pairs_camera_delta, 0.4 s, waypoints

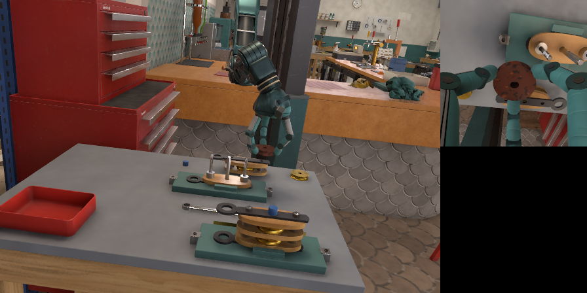R 122 3 955, -10 94 32, -89 -23 40, 49, tips 0 -32 152, 29 17 152, -29 16 152. Base. Camera 1277, 10 -94 -33

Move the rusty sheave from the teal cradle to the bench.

position x=+68 y=+34 z=+33 rotation rx=+0.6 ry=-6.3 rz=-2.6 grip=-15 thumb thumb_x=+0 thumb_y=+21 thumb_z=-8 index index_x=-27 index_y=-15 index_z=-12 middle middle_x=+26 middle_y=-14 middle_z=-12 | base forward=+0 left=+0 turn_left=+0.0
